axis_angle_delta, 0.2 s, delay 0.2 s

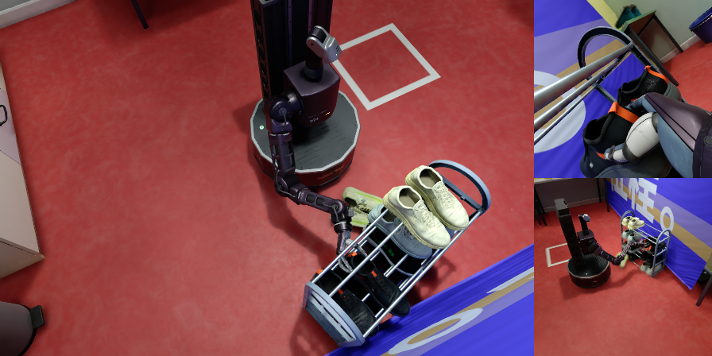R 690 -184 440, 96 27 -4, 26 -96 -3, 59, tips 12 7 105, 17 77 107, 3 79 106, -11 80 102, -24 88 86. Base. Camera 839 -513 1743, -40 14 -90, 45 89 -7

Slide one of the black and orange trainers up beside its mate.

position: -1.1 -0.6 0.0; rotation: -0.19 -0.31 -0.93 1.1; gripper: 4.4; thumb: 0.1 3.5 -0.8; index: 0.0 -1.0 0.1; middle: 0.1 -1.4 -0.1; ring: 0.1 -0.7 0.0; little: 0.0 -0.1 0.1
base: 0.0 0.0 0.0
